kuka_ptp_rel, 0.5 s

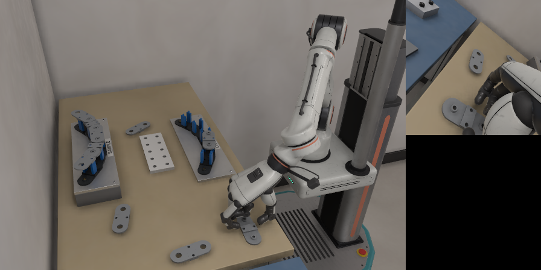R joints -53 10 109 -57 53 65, 483 406 14, 1 0 -100, 100 0 1, 30, tips 23 30 157, 23 102 158, 9 62 105, -14 57 94, -30 56 85. Torso joints 354. Base. Camera 809 1116 828, -22 -81 -55, -96 27 0

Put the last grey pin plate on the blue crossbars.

PTP_REL {A1 -0.09, A2 1.03, A3 1.07, A4 -0.98, A5 -1.73, A6 2.64}
GRIP(29.8)
